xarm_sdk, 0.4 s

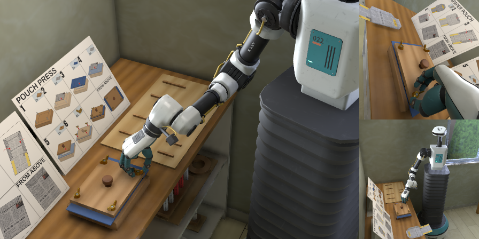R 380 -390 861, 0 0 -100, 88 -48 0, 22, tips 19 29 123, 24 67 126, 5 65 124, -10 40 66, -22 39 60. Base. Camera 1147 476 2001, -57 -52 -63, -66 75 -1
arm.set_servo_cartesian([379.9, -390.4, 860.8, -179.8, 0.2, 61.2])
arm.set_gripper_position(194)
arm.move_thumb(19.0, 29.3, 123.2)
arm.move_index(24.1, 67.1, 125.7)
arm.move_middle(4.9, 65.3, 123.9)
arm.move_ring(-9.6, 40.2, 66.2)
arm.move_little(-21.6, 39.2, 59.9)
base.move(0.0, 0.0, 0.0)

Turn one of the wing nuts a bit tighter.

arm.set_servo_cartesian([379.3, -390.2, 867.4, -180.0, 0.4, 72.2])
arm.set_gripper_position(61)
arm.move_thumb(28.3, 32.3, 122.8)
arm.move_middle(3.9, 60.8, 122.3)
arm.move_ring(-9.7, 40.3, 65.6)
arm.move_little(-21.2, 39.2, 59.4)
